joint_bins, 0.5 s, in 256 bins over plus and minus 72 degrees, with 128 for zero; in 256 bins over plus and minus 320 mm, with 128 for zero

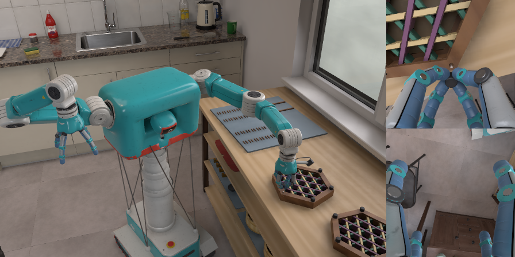R joints 169 108 -128 110 120 -115 -1, 304 -446 344, 0 0 -100, 83 56 0, 126, tips 0 -73 123, 72 0 123, 0 72 123, -72 0 123. L joints 90 27 -70 34 -92 89 29, 650 206 74, 1 -1 -100, 100 8 1, 10, tips 0 12 123, 11 0 123, 0 -11 123, -13 0 123. Torso joints 315. Base. Camera 1308 -701 974, -70 51 -51, 60 80 -3

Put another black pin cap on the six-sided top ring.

128 128 128 128 128 128 128 255 128 128 128 128 128 128 128 128 128 128 128 128 128 127 128 126 128 127 127 0 128 128 128 128 128 128 128 128 128 128 128 128 128 128 128 128
